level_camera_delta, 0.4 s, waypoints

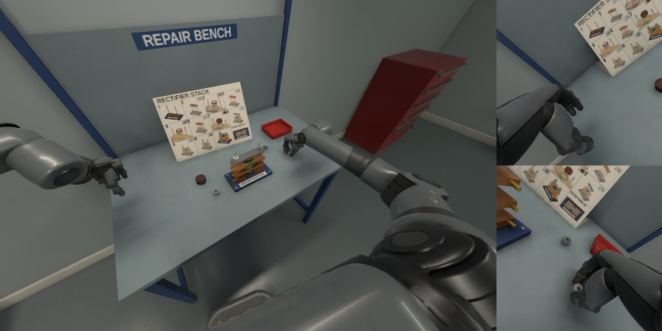R 212 577 628, 0 100 1, -53 -1 85, 14, tips 17 31 123, 25 61 125, 6 62 124, -13 40 65. L -404 422 315, 0 100 1, 46 1 -89, 53, tips 17 -11 123, 27 -81 125, 6 -81 124, -13 -40 66. Base. Head -20 47. Camera 594, 0 73 68, 100 0 0

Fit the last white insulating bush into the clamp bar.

R500495500500500500486t501513497i499494498m500494498r500500496 Lt500500500i500499500m500499500r500500500 B500500500 E501500
